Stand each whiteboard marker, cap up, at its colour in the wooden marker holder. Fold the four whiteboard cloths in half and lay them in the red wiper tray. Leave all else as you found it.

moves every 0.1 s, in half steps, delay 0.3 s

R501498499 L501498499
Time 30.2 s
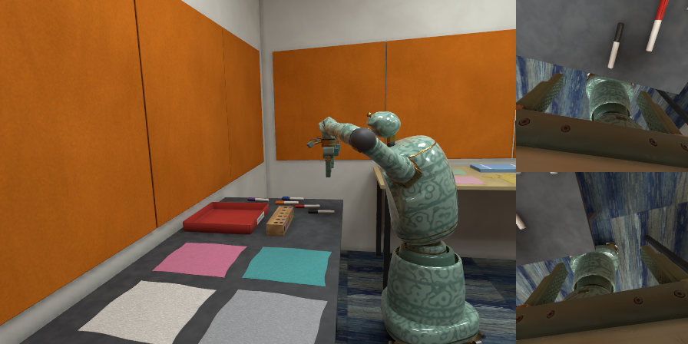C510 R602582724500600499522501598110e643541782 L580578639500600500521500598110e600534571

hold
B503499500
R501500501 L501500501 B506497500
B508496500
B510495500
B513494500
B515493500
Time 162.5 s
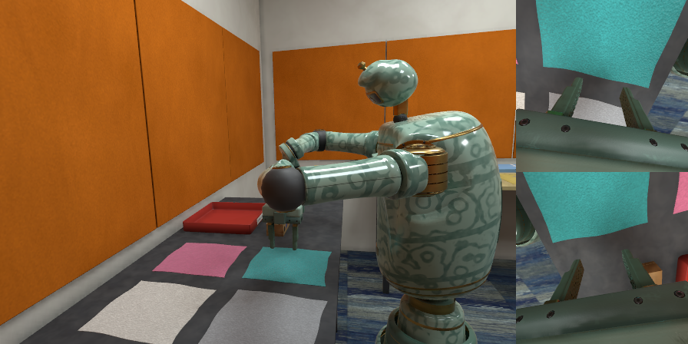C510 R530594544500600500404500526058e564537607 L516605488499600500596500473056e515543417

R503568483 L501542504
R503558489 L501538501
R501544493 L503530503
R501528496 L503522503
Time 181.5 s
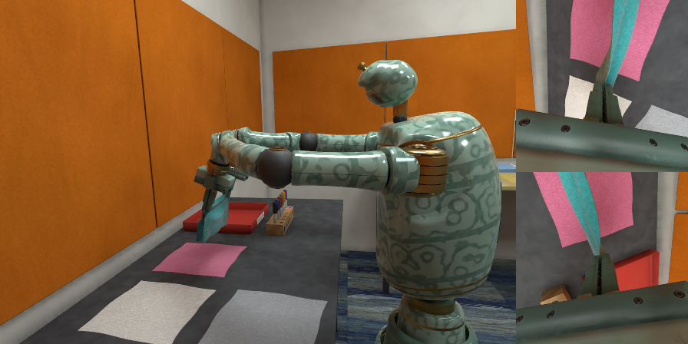C510 R469578553467594508409466523002e549536585 L457578506467594509591534477002e513535440

hold
hold
hold
B500499500
B501496500
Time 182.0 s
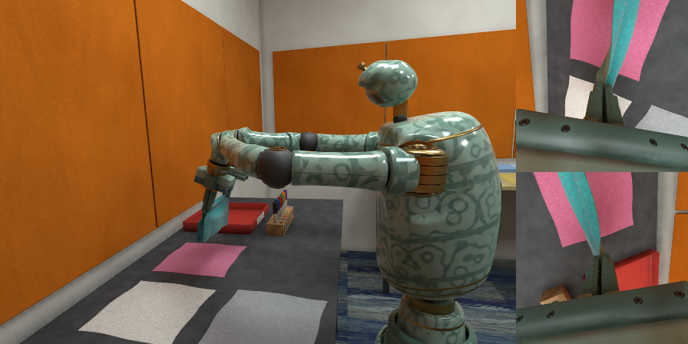C510 R469578553467594508409466523002e549536585 L457578506467594509591534477002e513535440

B504490500
B506483500
B508476500
R501500501499500501500 B510471499
R501498501 B512466499
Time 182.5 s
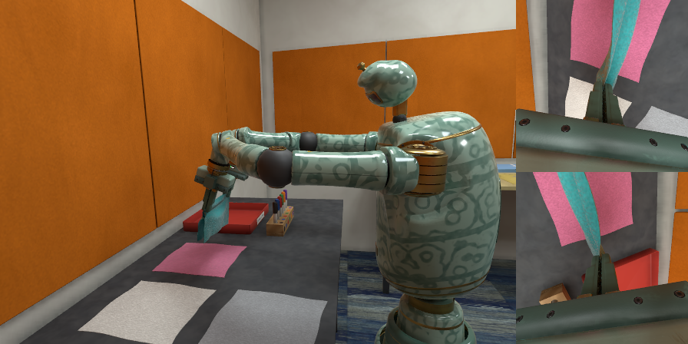C510 R469577555467594509409466523002e549536587 L457578507467594509591535477002e513535442

B514461499
B515456499
B516453499
B518450499
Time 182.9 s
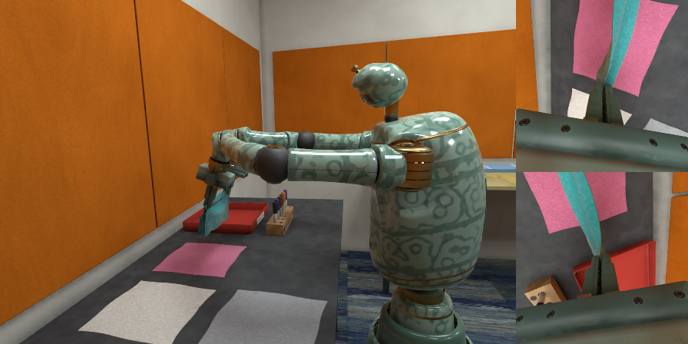C510 R468578566467594508409466523002e548536601 L456578519467594509591534477002e512535455

B519447500
B519446500
B519445499
B519445498
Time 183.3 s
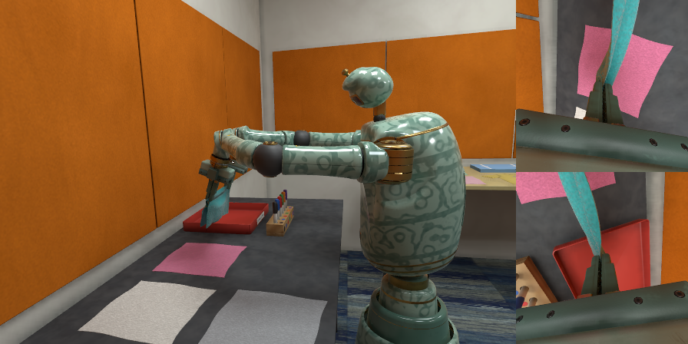C510 R466577591467594508409466524002e547536623 L454578544467594509591534476002e509535478

B518446499
B518447499
B517450499
B517452499
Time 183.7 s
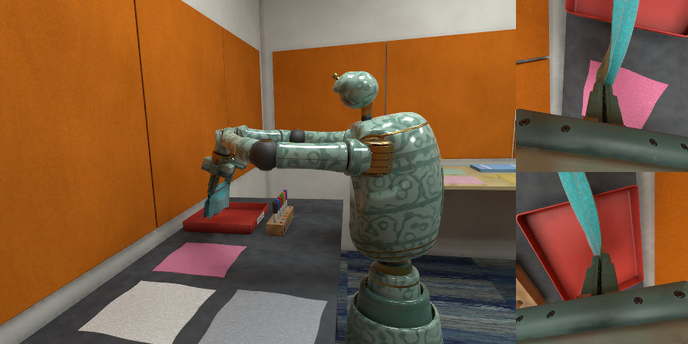C510 R464578617467594508409466524002e545536649 L452578570467594509591534476002e507535504

B515456500
B514461499
B512466499
B510472500
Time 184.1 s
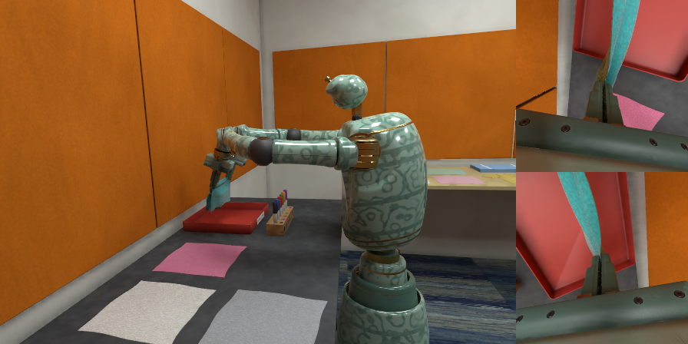C510 R463578639467594508409466524002e543536673 L451578591467594509591534476002e505535528

B508477500
B506483499
B503489500
hold
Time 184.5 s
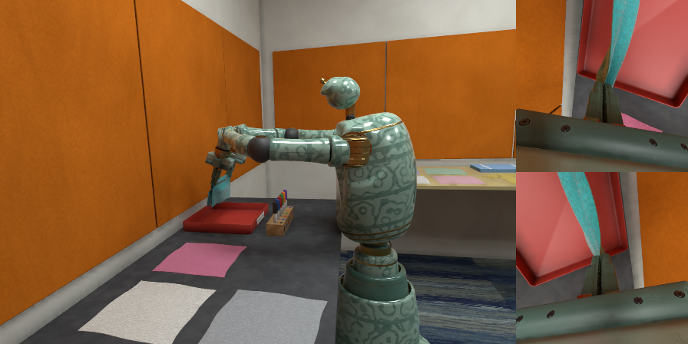C510 R461578658467594508409466524002e542536689 L449578611467594509591534476002e504535544

hold
hold
L500500500
hold
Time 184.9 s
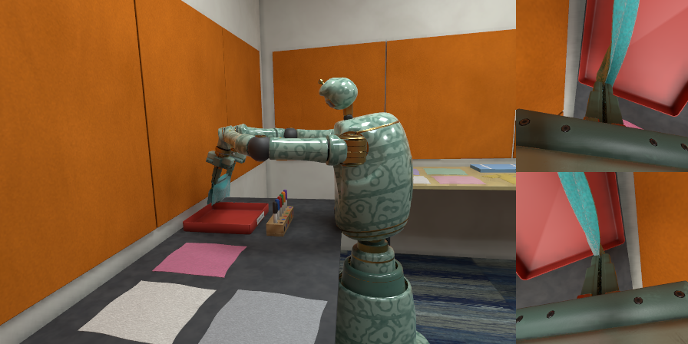C510 R461578664467594508409466524002e542536695 L449578617467594509591534476002e504535550

hold
hold
hold
hold
